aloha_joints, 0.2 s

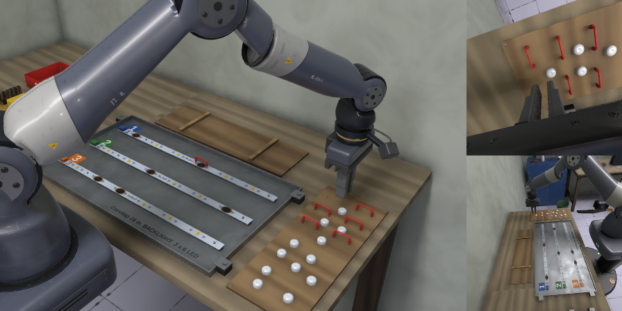R joints 31 63 55 1 62 -121, 571 -304 46, 1 1 -100, -100 1 -1, 13. Torso joints 533. Base. Camera -195 -599 640, 67 50 -55, 60 -80 1
[0.541, 1.096, 0.965, 0.011, 1.074, -2.108, 0.11, 0.533, 0.000, 0.000, 0.000]

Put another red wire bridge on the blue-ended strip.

[0.582, 1.165, 0.831, 0.009, 1.136, -2.148, 0.11, 0.533, 0.000, 0.000, 0.000]
